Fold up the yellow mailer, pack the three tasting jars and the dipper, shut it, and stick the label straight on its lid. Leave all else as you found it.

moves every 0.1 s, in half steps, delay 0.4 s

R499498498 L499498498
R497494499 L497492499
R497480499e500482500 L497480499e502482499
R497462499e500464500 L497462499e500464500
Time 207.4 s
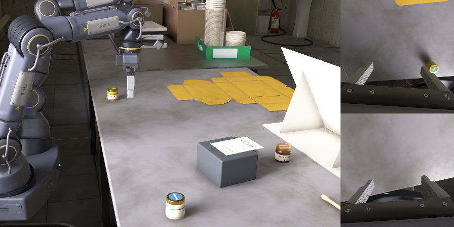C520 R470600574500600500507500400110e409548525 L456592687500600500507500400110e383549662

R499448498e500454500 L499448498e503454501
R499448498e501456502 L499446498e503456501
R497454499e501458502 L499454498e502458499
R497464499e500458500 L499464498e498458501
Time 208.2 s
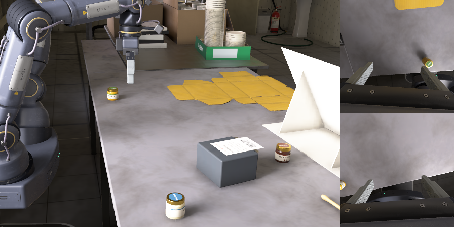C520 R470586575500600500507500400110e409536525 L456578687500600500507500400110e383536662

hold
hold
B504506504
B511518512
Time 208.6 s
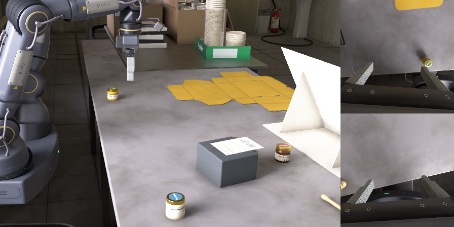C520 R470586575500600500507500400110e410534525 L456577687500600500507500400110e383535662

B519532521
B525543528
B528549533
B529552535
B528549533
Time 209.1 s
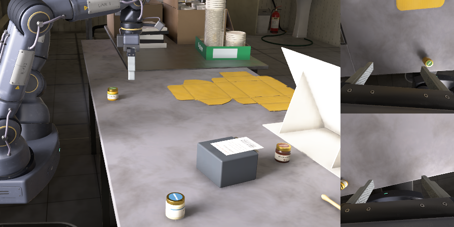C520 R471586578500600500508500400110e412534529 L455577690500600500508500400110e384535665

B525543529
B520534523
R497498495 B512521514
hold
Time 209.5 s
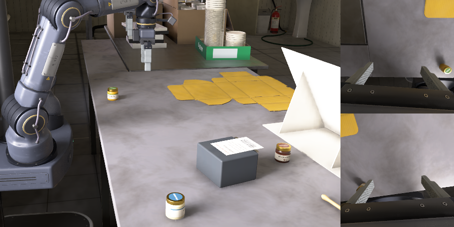C520 R482586613500600500518500402110e429534560 L455578723500600500518500402110e385535693

hold
hold
hold
hold
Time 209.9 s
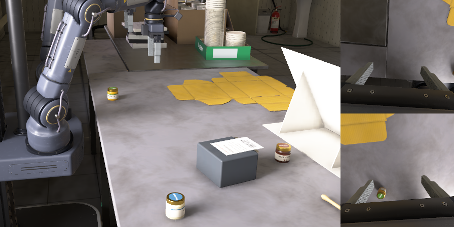C520 R486586634500600499524499403110e434534574 L452578742500600500524500403110e385535704

hold
hold
R552516502505500487460 L551518486501500488460
R605534505510502475460 L602538477502498477460
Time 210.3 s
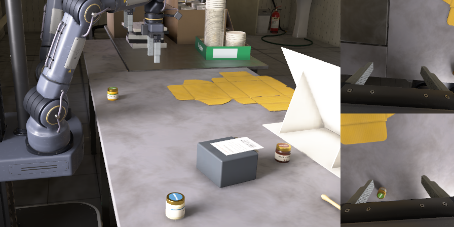C520 R486586633500600500524500403110e434534574 L452577741500600500524500403110e385535704

R633544505511502468460 L632548470504498471460
R631540504513502467500 L628544471505498469460
R627538505515500466500 L626542470505500469470
R629538504513502467465 L626544470503498470500
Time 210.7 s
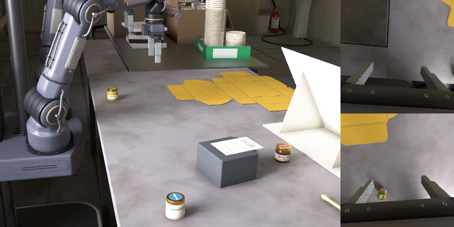C520 R492588633506600502524500403110e437536575 L459580739505600500524499403110e389536705

R629538504512502465500 L627544470503498470500
R631538505512502465500 L630544471503498470500
R631538504512500465500 L628542471505498469500
R633538505514502464500 L631542472505498469500
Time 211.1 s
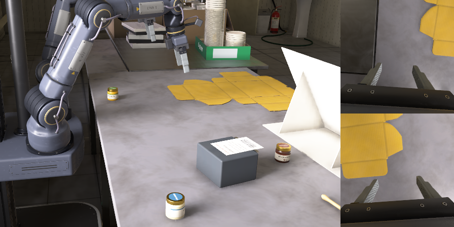C520 R519597635528596511523504403073e445540578 L486590734525597503524497403065e399538706

R629536504515502466500 L627540472505500469500
R618532505511502468500 L627540472502500468500
R574520502507500479500 L627540472502498468500
R530506501 L620538473503498470500
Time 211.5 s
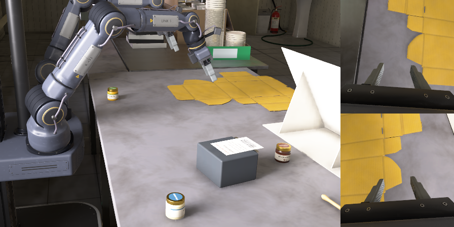C520 R547605636549585518523507403060e455548582 L513600728544589506525494403061e412544706

L575524481504498480500
L528506493
hold
hold
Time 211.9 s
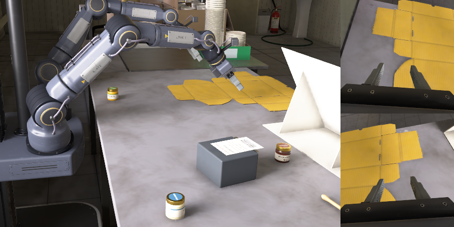C520 R567611637563574523524509403060e463555584 L539609723562578508524491403061e428553704

hold
hold
hold
R496498497 L497496499
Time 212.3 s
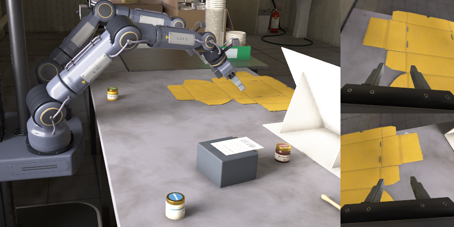C520 R567611637563574523524510403060e463555584 L546611721566574509524491403061e430555703

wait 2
L497498499
hold
R508510507 L507510505
R523532520 L525532515
R534552530 L539552521
R538554533 L543556524
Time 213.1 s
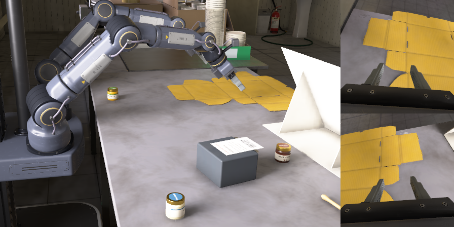C520 R567611637563574523524510403060e462555584 L546610721566574509524491403061e430554704

R531548527 L533548517
R521542516 L521542507
R510534506 L511534499
R502526504 L504526494
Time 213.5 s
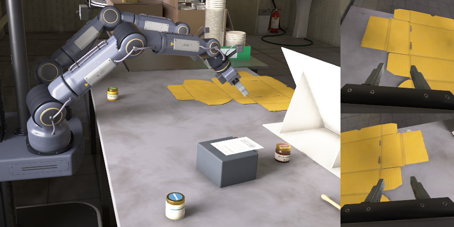C520 R573620643563574523524510403060e469564590 L553619725566574509524491403061e438563705

R497518504 L499518494
R496508502
L500506496
hold
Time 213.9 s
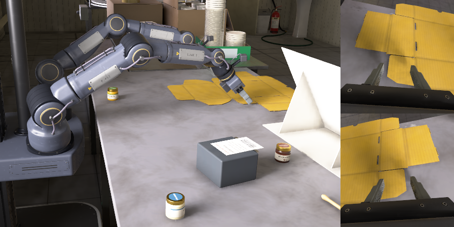C520 R576628645563574523524510403060e472570593 L556627726566574509524491403061e441569706

hold
R495504509 L501502488498502501500
R493500517 L502498481
R493500519 L504498480
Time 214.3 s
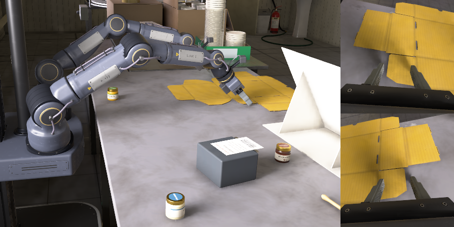C520 R576628645564573523524509403060e472570593 L556628726567574510524491403061e442569705

R491500513 L499498485
R478500500502500504500 L481498485499500503500
R458500487501500506500 L462498476498502505500
R434500474500498513500 L441498464495502513500
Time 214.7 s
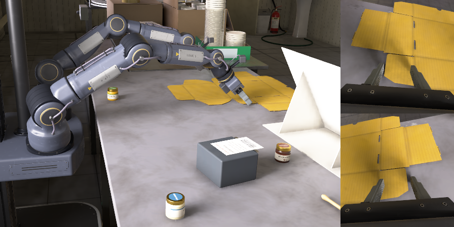C520 R576628647564574522524509403060e472570594 L557628724566574510524491403061e442569705

R421500465497498521500 L425500454493504521500
R409502459495496531500 L415500448491504531500
R401502457492496539500 L407502445490504538500
R398504454491496546500 L405502441488506544500
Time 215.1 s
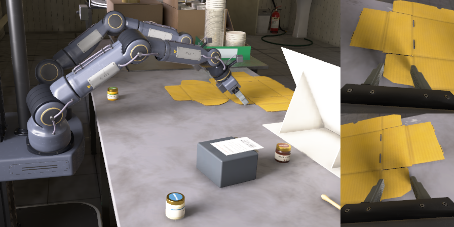C520 R569628644561576522524509403061e468564592 L550628721563577509524491403062e438563704

R398504454489496552500 L403502442486506549500
R402504458488494553500 L407504445487506551500
R411506463487494551500 L416504450490506549500
R426504471488496544500 L431504458492504544500
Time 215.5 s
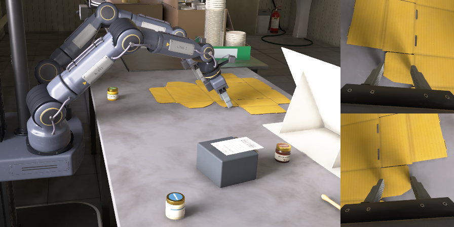C520 R551628635540590518523509403061e464556583 L533628711543590503524492403062e432555701

R443504479491498536500 L448502465493504537500
R466502490497498521500 L471500476494502520500
R484500499
R490500503502500504500 L496498491
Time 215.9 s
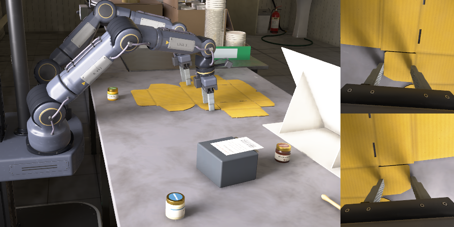C520 R534629626508599509523507403061e464556581 L516629702511599496523494403062e433555699

hold
hold
R496502506e507508497 L498500492
hold
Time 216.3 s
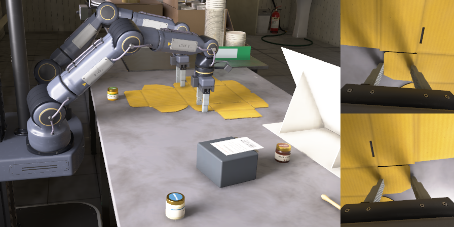C520 R531629624499600506523506403061e465557581 L513629700502600495523494403062e434556698

R496496506 L498496492
R495488507 L500486491
R495476509 L499474489
R494464512 L500464487
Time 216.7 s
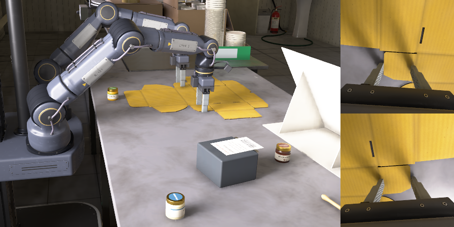C520 R531629624499600506523506403061e465557580 L512629700502600495523494403062e434556698

R493458517 L502458481
R492458520 L503460479
R496476502 L499476498
R503500479 L493500521
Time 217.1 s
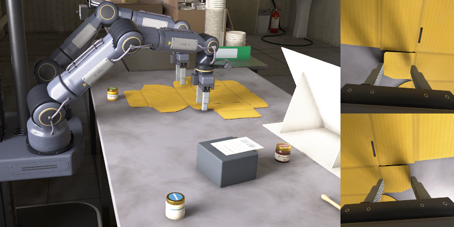C520 R531626625498600506523506403061e465557581 L512625700502600495523494403062e434555697

R503528474 L492528524
R500544487 L496544511
R495540504 L499540494
R495522513 L502522486
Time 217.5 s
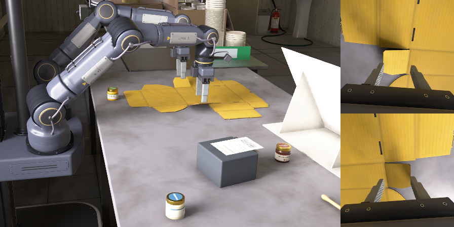C520 R531621625498600507523507403060e464556581 L513621700502600494523494403061e434554697

R494500514 L501500484
R496484511 L500486487
R494466516 L500468482
R492456524502500499475 L503454474497500499474
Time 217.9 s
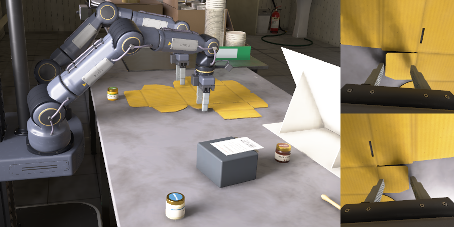C520 R530629624498600507523507403060e465557580 L513628700502600493523493403061e434556698

R489450537507500501500 L508448461493500499500
R486452549515498504500 L510452451486502498500
R484462563526498508500 L513464436473502495500
R482478569535500508500 L515478430465500492500
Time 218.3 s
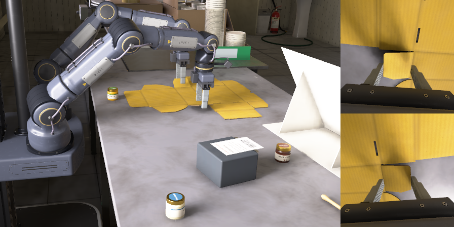C520 R530623626499600506523506403062e464556582 L513623699502600494524494403062e434554697

R485498561539500508500 L512498437462500490500
R485516552539500508500 L509516445462500490500
R488530544533500509500 L508530456467500491500
R491534536528500507500 L508534465472500493500
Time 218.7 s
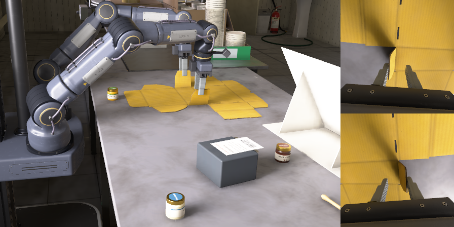C520 R527616638494598521523522405036e464557582 L516616687505598479523478405036e435555696

R493534523520500504500 L504534476480500496500
R494528512512500503500 L500528487488500497500
R495518504 L499518494
L498506496497500499500
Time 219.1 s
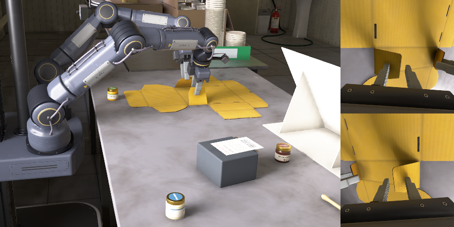C520 R525621647489589544521545413036e467559577 L518621678510590457521456413036e434557702

hold
hold
hold
R498496496498500501504 L497492504503500501504
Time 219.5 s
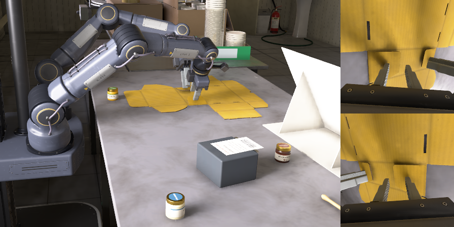C520 R525625649488587548520550416036e468560575 L518625676512587452520450416036e434559704

R502466481488500497500 L493454523518500505500
R507430463477500493500 L482412546532500507524
R508406452469500491500 L459390553539500508500
R510412451466496490490 L432406548537500509500
R510436460464476482500 L403440529528500507500
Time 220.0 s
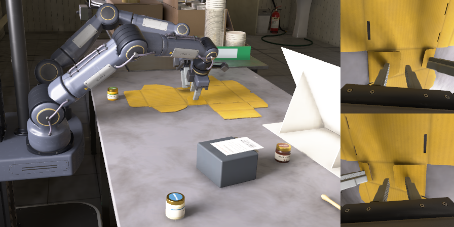C520 R525623647488588546520547414036e468560576 L518622678510589455521454414038e434558702

R509464467462454476500 L379472512518500505500e396436510
R508488476462440472500 L366490503513500505500
R510500484468434471500 L367496500512500503500
R506504490479418479500 L365498496511500504500
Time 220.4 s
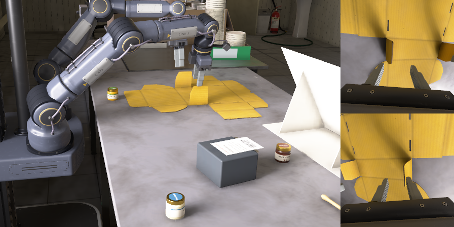C520 R527607639494596527525528407040e464556581 L508604687506597477522476406060e428550698

R500502496486404489500 L363498497511500504500
R499500498491394495500 L363498497511500504500
R498498501492392497500 L375496498511500504500
R499498498492394497500 L420498499
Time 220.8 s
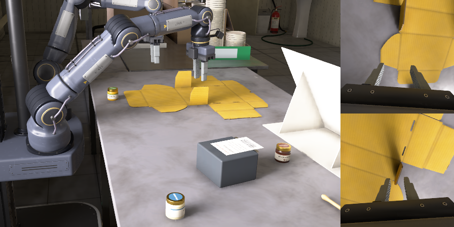C520 R529605635508600503572497430030e461554588 L478603687504599487523486404060e398535699

R499500498492394497500 L468498498
R499500498492394497500
R498500501492394497500
R497498499492394497500
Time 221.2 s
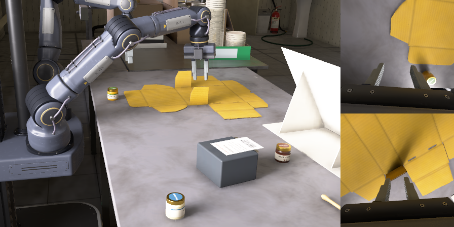C520 R529605635508600502600492499030e463556586 L454602687502600494523493403060e376533699

R499498498492392497500
R499498498492394497500
R499500498491396495500e513512489
R497500499491392495500
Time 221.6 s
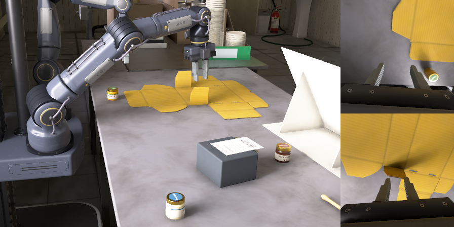C520 R529605635508600502573492568030e464557584 L454602687502600493523493403060e376533699

R497500499492402497500
R497498499495436498500
R498498501498474501500
hold
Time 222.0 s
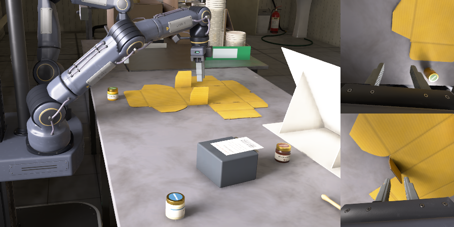C520 R529605635509600502505497600030e466559582 L454602687502600493523493403060e376533699

hold
R502522499498500505500
R504548500498500510500
R504566500497500512500
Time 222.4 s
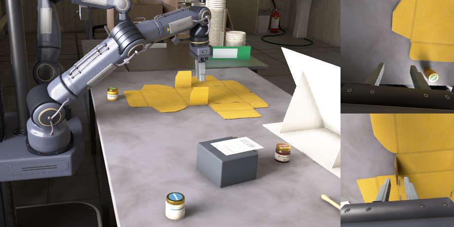C520 R529605635508600502476500597030e467559582 L454602687502600493523493403060e376533699

R502560499498500510500
R499546498
R496532497
R497516499
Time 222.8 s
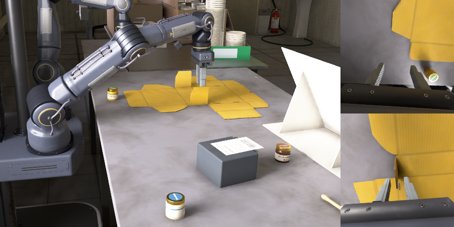C520 R530613635502600501476500597030e470564584 L454602687502600493523493403060e376533699

hold
hold
R499498498500500500470
hold
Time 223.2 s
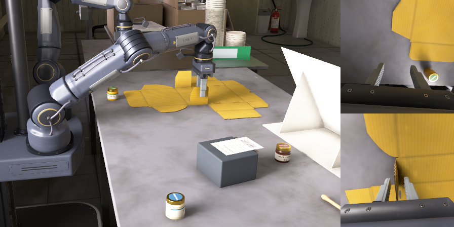C520 R530621635500600500476500597030e471566583 L454602687502600493523493403060e376533699

R497498499
hold
hold
hold
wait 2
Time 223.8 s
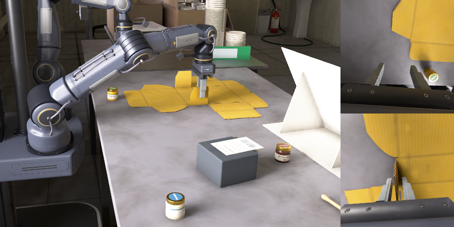C520 R530621635500600500476500597008e471566583 L454602687502600493523493403060e376533699

R495498498500510500500
R489498496500518500500
R485498496500526500500
R481498498500530500500
R478498500500534500500
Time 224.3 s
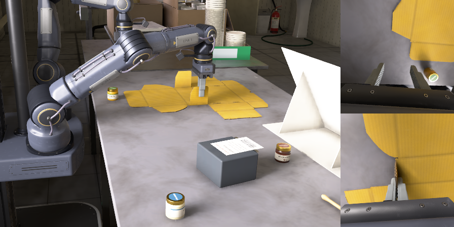C520 R530621635500600500478500598002e471566583 L454602687502600493523493403060e376533699

R477498502500538500500
R475498508500542500500
R474498510500544500500
R472498516500548500500
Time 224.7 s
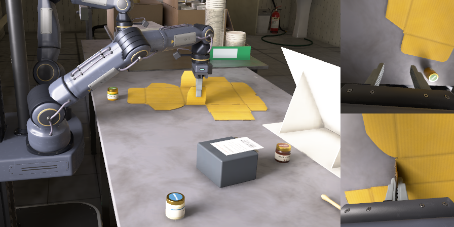C520 R527621635500600500499500600002e469563581 L454602687502600493523493403060e376533699

R472498520500552500500
R471498527500554500500
R471498532500556500500
R471498536500558500500
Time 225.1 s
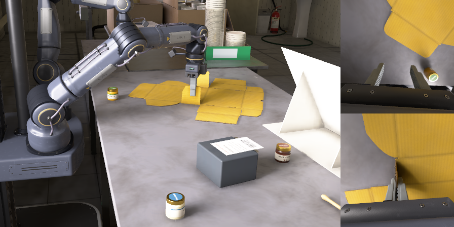C520 R522621637500600500531500595002e466559581 L454602687502600493523493403060e376533699

R473498542500560500500
R478498546500560500500
R480498552501560502500
R482498555501562502500
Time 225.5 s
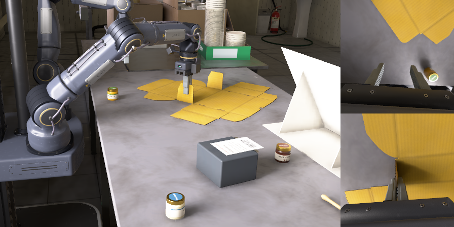C520 R516621643500600500566500575002e464556585 L454602687502600493523493403060e376533699

R486498553500562500500
R489498556503566501500
R494498556504564500500
R497498553506562499500
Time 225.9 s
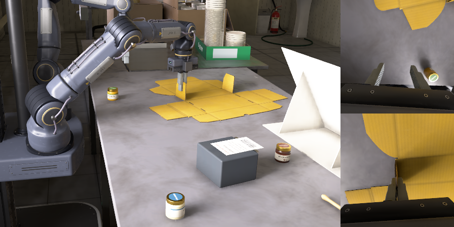C520 R512621654500600500592500540002e462557594 L454602687502600493523493403060e376533699

R499500549506562499500
R502498546506562499500
R507500541506562499500
R508500536507558497500
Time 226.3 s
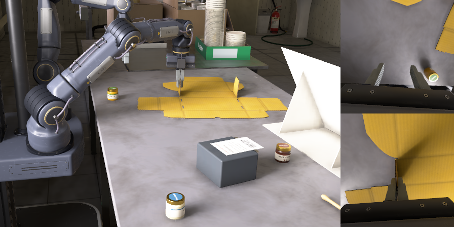C520 R511621666500600502600500495002e460560604 L454602687502600493523493403060e376533699

R509500529507556497500
R510500524506554495500
R510502517505554496500
R510502511505552496500
